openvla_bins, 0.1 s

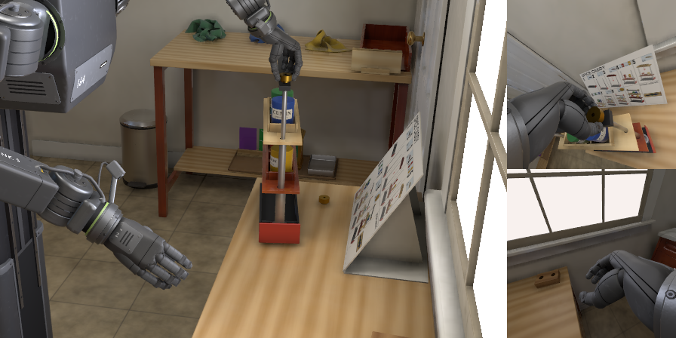R -118 143 1130, 52 48 71, 65 32 -69, 24, tips 13 21 104, 18 58 106, 3 58 105, -11 58 103, -23 60 91. L 71 -210 1650, -2 92 40, -91 15 -39, 22, tips 12 -22 104, 19 -57 106, 3 -56 105, -10 -52 102, -23 -53 92. Base. Camera 889, 2 -92 -40

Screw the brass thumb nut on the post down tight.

128 128 128 128 128 128 76 128 128 128 128 128 128 128 128 128 128 128 128 128 128 128 128 128 128 128 128 128 23 128 131 129 128 126 129 128 128 128 128 128 128 128 128 128 128 128 128
